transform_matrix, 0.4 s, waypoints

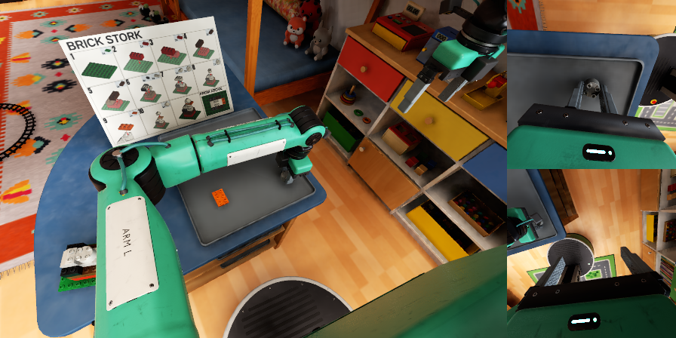R 422 -331 306, 0 0 -100, 0 -100 0, 110. L 495 -92 24, 1 0 -100, -100 3 -1, 31. Base. Camera 199 184 607, 49 -27 -83, -37 -92 8
right matrix: 1.000 0.000 -0.002 0.422 0.000 -1.000 -0.001 -0.331 -0.002 0.001 -1.000 0.306; gripper: 0.110
left matrix: -0.028 -1.000 0.013 0.495 -1.000 0.028 -0.001 -0.092 0.000 -0.013 -1.000 0.024; gripper: 0.031
base: 0.000 0.000 0.000

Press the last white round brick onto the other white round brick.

right matrix: 1.000 0.000 -0.001 0.422 0.000 -1.000 0.000 -0.331 -0.001 0.000 -1.000 0.306
left matrix: -0.028 -1.000 0.007 0.495 -1.000 0.028 -0.008 -0.092 0.008 -0.007 -1.000 0.031; gripper: 0.020
